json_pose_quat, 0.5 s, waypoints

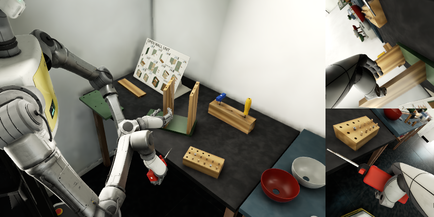R 471 -87 776, -22 22 -95, 69 -66 -31, 0, tips 17 41 129, 23 58 132, 6 49 131, -11 57 130. L 595 197 907, 59 81 0, -81 59 0, 36, tips 14 -25 134, 25 -76 135, 6 -77 135, -12 -77 131. Base. Camera 313 -802 1736, 21 76 -61, 96 -26 0
{"right": {"position": [0.471, -0.087, 0.776], "rotation": [0.145, -0.908, -0.387, 0.060], "gripper": 0.000, "thumb": [0.017, 0.041, 0.129], "index": [0.023, 0.058, 0.132], "middle": [0.006, 0.049, 0.131], "ring": [-0.011, 0.057, 0.130]}, "left": {"position": [0.595, 0.197, 0.907], "rotation": [0.628, -0.320, 0.632, 0.321], "gripper": 0.036, "thumb": [0.014, -0.025, 0.134], "index": [0.025, -0.076, 0.135], "middle": [0.006, -0.077, 0.135], "ring": [-0.012, -0.077, 0.131]}, "base": [0.000, 0.000, 0.000]}

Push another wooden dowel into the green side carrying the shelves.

{"right": {"position": [0.472, -0.087, 0.777], "rotation": [0.145, -0.909, -0.387, 0.059], "thumb": [0.017, 0.062, 0.122], "index": [0.022, 0.046, 0.128], "middle": [0.006, 0.048, 0.130], "ring": [-0.012, 0.055, 0.129]}, "left": {"position": [0.589, 0.188, 0.910], "rotation": [0.628, -0.320, 0.631, 0.322], "thumb": [0.014, -0.024, 0.134], "index": [0.025, -0.078, 0.136], "middle": [0.006, -0.077, 0.136]}}
